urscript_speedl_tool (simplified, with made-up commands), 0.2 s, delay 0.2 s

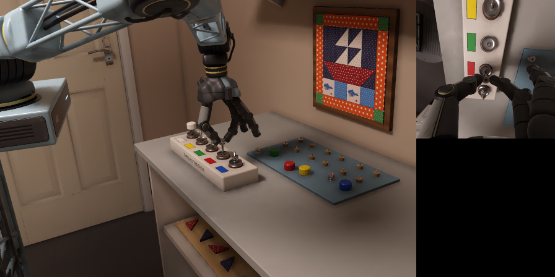R 2 430 1175, 0 100 0, 88 0 47, 13, tips 0 -18 175, 30 95 176, 0 18 177, -30 98 175. Base. Camera 541, -3 35 94, 100 8 0

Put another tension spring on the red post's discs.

speedl(in_tool([-0.001, 0.000, 0.008, 0.00, 0.00, 0.00]), a=5)
rq_move(255)
set_thumb([0.000, 0.000, 0.000])
set_index([0.000, 0.000, 0.000])
set_middle([0.000, 0.000, 0.000])
set_ring([0.000, 0.000, 0.000])
set_base([0.000, 0.000, 0.00])
